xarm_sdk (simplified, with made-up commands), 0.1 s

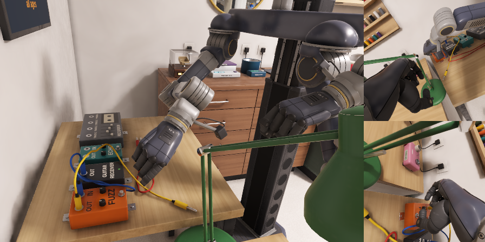R 573 143 109, 38 -26 -89, 72 69 10, 12, tips 17 28 106, 17 66 107, 7 43 74, -10 41 65, -21 39 59. L 325 281 221, 20 -24 -95, -93 25 -26, 14, tips 17 -26 106, 17 -68 108, 6 -43 74, -10 -40 66, -21 -39 59. Base. Camera 760 566 475, -50 -76 -42, -85 52 6
right.set_servo_cartesian([573.0, 143.3, 109.3, 173.5, 26.4, 131.0])
right.set_gripper_position(106)
right.move_thumb(17.1, 27.9, 105.8)
right.move_index(17.3, 66.5, 107.4)
right.move_middle(6.5, 43.1, 74.2)
right.move_ring(-9.8, 40.5, 65.0)
right.move_little(-21.2, 38.9, 59.5)
left.set_servo_cartesian([324.8, 281.1, 221.3, -164.7, -9.7, -107.9])
left.set_gripper_position(124)
left.move_thumb(17.3, -26.4, 106.3)
left.move_index(17.3, -67.5, 107.8)
left.move_middle(6.1, -43.1, 74.5)
left.move_ring(-9.7, -39.8, 66.4)
left.move_little(-21.2, -38.7, 59.5)
base.move(0.0, 0.0, 0.0)

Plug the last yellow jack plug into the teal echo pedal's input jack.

right.set_servo_cartesian([544.5, 144.7, 107.1, 174.7, 11.8, 127.8])
right.set_gripper_position(104)
right.move_thumb(17.2, 27.8, 105.8)
right.move_index(17.3, 65.6, 107.4)
right.move_middle(6.5, 43.2, 74.3)
right.move_ring(-9.9, 40.1, 65.2)
right.move_little(-21.0, 39.0, 59.7)
left.set_servo_cartesian([325.0, 281.1, 221.3, -164.7, -9.7, -107.9])
left.set_gripper_position(126)
left.move_thumb(17.1, -25.9, 106.5)
left.move_index(17.0, -67.2, 107.9)
left.move_middle(6.1, -43.2, 74.6)
left.move_ring(-9.8, -39.8, 66.5)
left.move_little(-21.0, -39.1, 59.3)
